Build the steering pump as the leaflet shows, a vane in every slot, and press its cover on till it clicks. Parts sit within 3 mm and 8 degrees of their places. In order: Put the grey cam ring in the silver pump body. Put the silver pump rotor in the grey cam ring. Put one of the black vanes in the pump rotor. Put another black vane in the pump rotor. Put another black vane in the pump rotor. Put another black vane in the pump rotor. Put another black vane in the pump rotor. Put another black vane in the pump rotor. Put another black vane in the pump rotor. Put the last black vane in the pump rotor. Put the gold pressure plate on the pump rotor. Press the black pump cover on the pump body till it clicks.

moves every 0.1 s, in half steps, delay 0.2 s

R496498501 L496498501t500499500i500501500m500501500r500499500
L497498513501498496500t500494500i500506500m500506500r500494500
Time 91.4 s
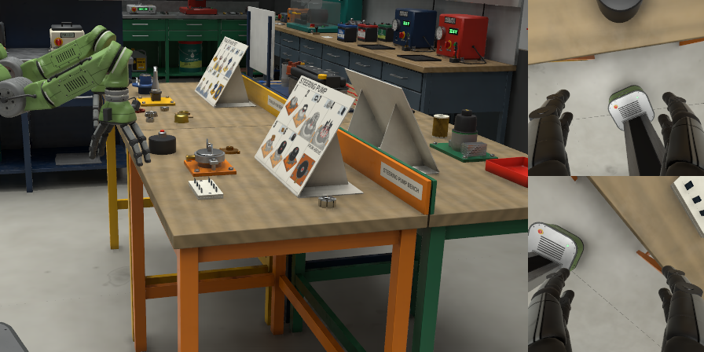C516 R411621705501600500591499458126t518426647i518574647m482574647r482426647e340586719 L377621818500600500512500401126t518574647i518426647m482426647r482574647e304585812

L500500535501492489500t500488500i500512500m500512500r500488500
L501502562503486482500t500489500i500512500m500512500r500488500
L503504582504482478500t500491500i500511500m500511500r500489500
L502504595505480474500t500494500i500511500m500511500r500489500
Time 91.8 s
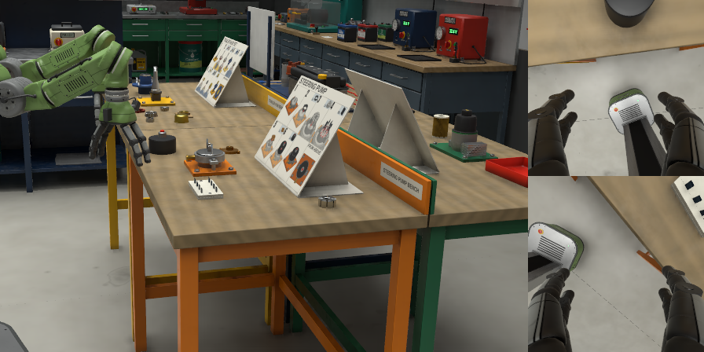C516 R411621705501600501591500458126t518426647i518574647m482574647r482426647e340586719 L378621824506600501517500402110t518563647i518437647m482437647r482563647e302586814

L504504601508480471500t500495500i500511500m500511500r500489500
L504504603510478470500t500495500i500511500m500511500r500489500
L504504603510478470500t500493500i500504500m500504500r500496500
L504506603512478470500t500492500i500504500m500504500r500496500
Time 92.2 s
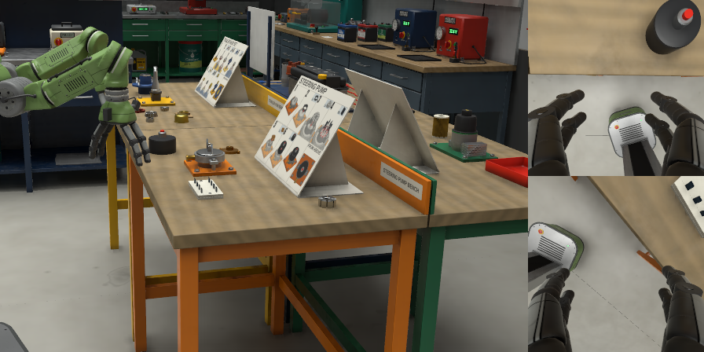C516 R411621705501600500591499458126t518426647i518574647m482574647r482426647e340586719 L379622842522597507529500404092t518556647i518448647m482448647r482552647e297590819

L504508601515478471500t500491500i500503500m500503500r500497500
L504506601515478471500t500499500i500508500m500508500r500492500
L504506601515478473500t500489500i500525497m500525497r500475497
L506506600517478472500t500499500i500500499m500500499r500500499
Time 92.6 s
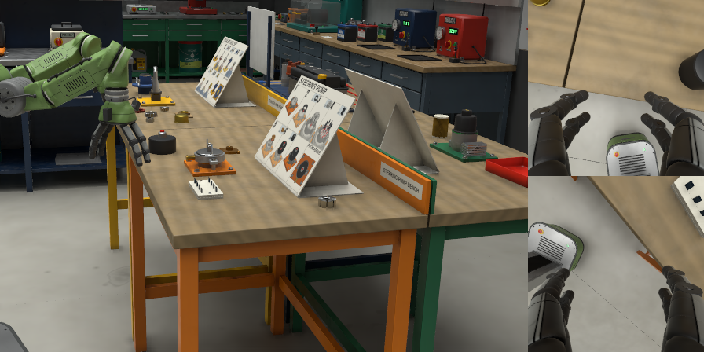C516 R411621705501600501591500458126t518426647i518574647m482574647r482426647e340586719 L382624866541589521546500411076t518547647i518455647m482455647r482545647e289593824

L505508598518478474500t500499499i500494500m500494500r500506500
L503510597520478474500
L503510599520478474500
L505510598522478475500i500498500m500498500
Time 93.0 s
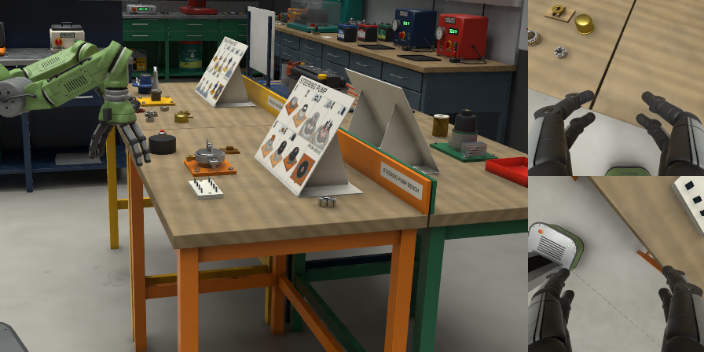C516 R411621705501600500591499458126t518426647i518574647m482574647r482426647e340586719 L384625887551577537559500419072t518545646i518457647m482457647r482543647e285594827

L506508596523478477500
L504510588521480479500
L505508576518482482500
L502504549513488488500
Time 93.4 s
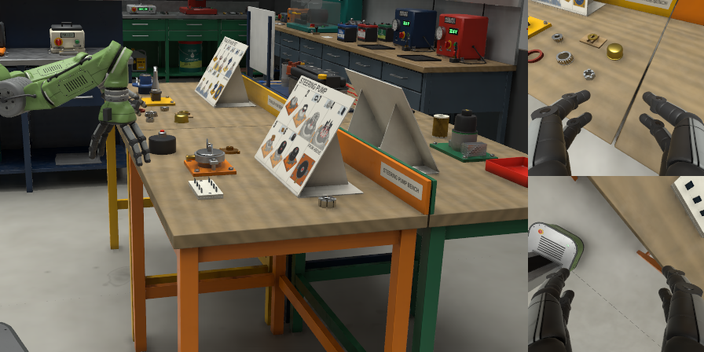C516 R411621705501600500591499458126t518426647i518574647m482574647r482426647e340586719 L386627905555564553570500428074t518545646i518456647m482456647r482544647e285594830

hold
L497498503
L498498499
hold
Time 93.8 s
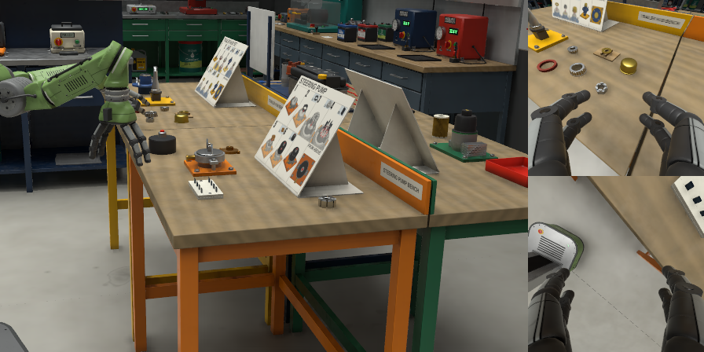C516 R411621705501600500591499458126t518426647i518574647m482574647r482426647e340586719 L386627914556556561574499433074t518545646i518455647m482455647r482544647e287592833

B502499499
B507495497
R500498500 B514490493
B522485490
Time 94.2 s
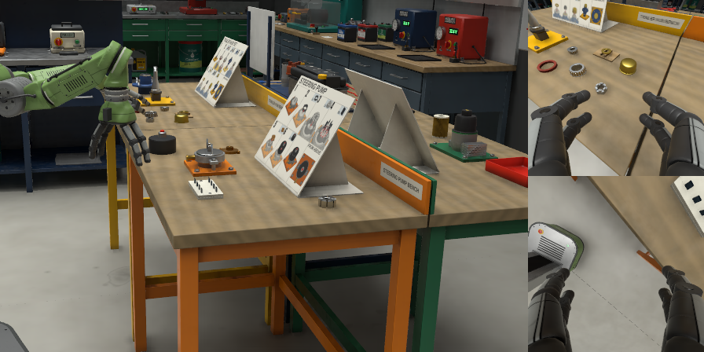C516 R412621705501600500591499458126t518426647i518574647m482574647r482426647e341586719 L388627913556556561574499433074t518545646i518455647m482455647r482544647e288592832

B529481486
B535476483
B540472480
B545469478
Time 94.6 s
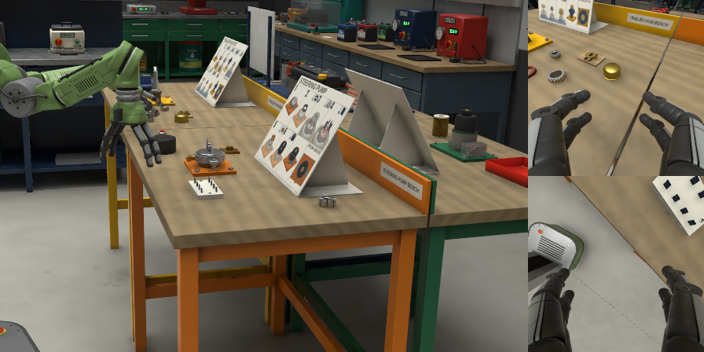C516 R423621699501600500589499455126t518426647i518574647m482574647r482426647e353586716 L407627908558556559571499430074t518545646i518455647m482455647r482544647e305592831

B549467476
B552464474
B554462474
B556461473
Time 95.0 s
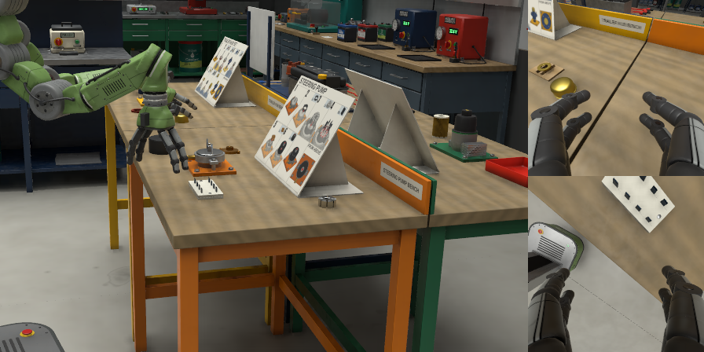C516 R443621688501600500586499449126t518426647i518574647m482574647r482426647e374586709 L441627898562556555567500425074t518545646i518455647m482455647r482544647e333592828

B556461473
B555461473
B554462473
B551464474
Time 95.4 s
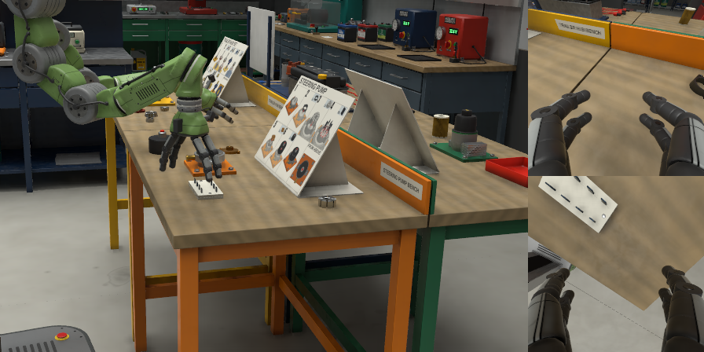C516 R463621675501600500582500443126t518426647i518574647m482574647r482426647e392586702 L475628885565556551561500421074t518545646i518455647m482455647r482544647e358592823

B547467476
B543470479
B539474482
B533478485
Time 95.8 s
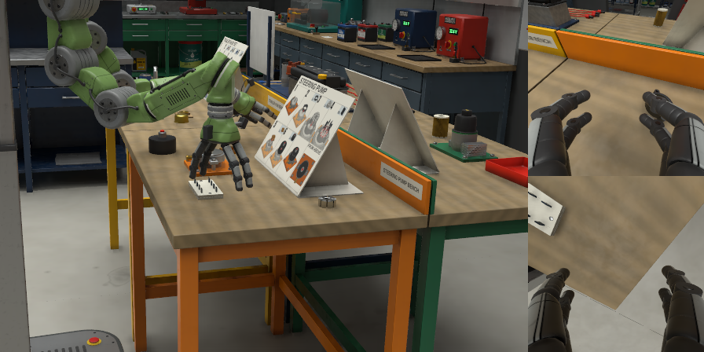C516 R484621658501600500577500437126t518426647i518574647m482574647r482426647e418586690 L512627866569556545555500416074t518545646i518455647m482455647r482544647e395592813

B526483487
B518487490
B511492494
hold
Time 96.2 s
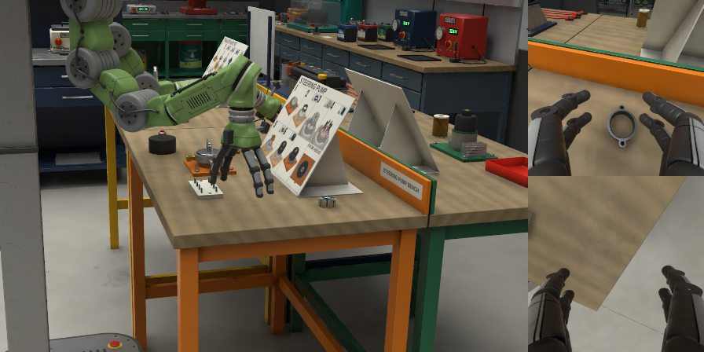C516 R493621651501600500575500434126t518426647i518574647m482574647r482426647e427586685 L529628857571556543552500415074t518545646i518455647m482455647r482544647e408592809

hold
hold
hold
hold
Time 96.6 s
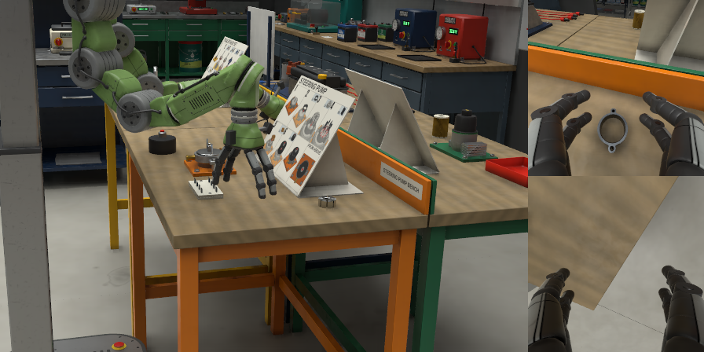C516 R494621649501600500575499433126t518426647i518574647m482574647r482426647e430586683 L531627856571556542551500414074t518545646i518455647m482455647r482544647e412592807

hold
hold
hold
hold
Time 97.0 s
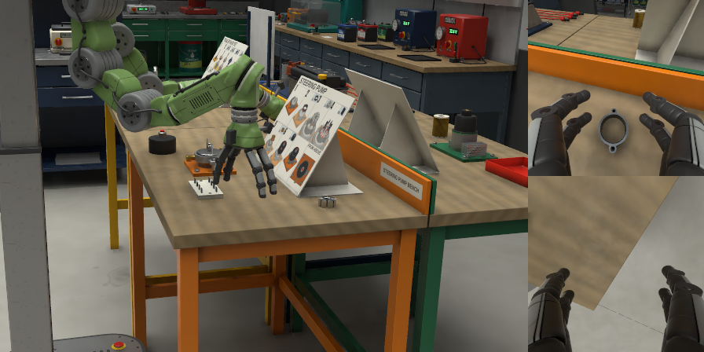C516 R495621649501600500575500434126t518426647i518574647m482574647r482426647e430586683 L532628856571556542551500414074t518545646i518455647m482455647r482544647e412592807

hold
L496502501
L497518503
L497534503
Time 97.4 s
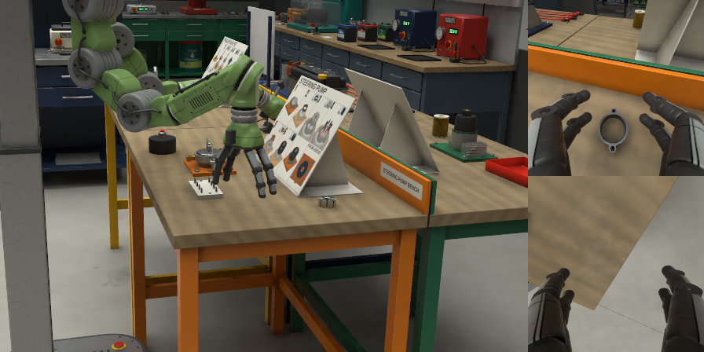C516 R494621649501600500575499433126t518426647i518574647m482574647r482426647e430586683 L531627856571556542551500414074t518545646i518455647m482455647r482544647e412592807

L497526503
hold
hold
hold
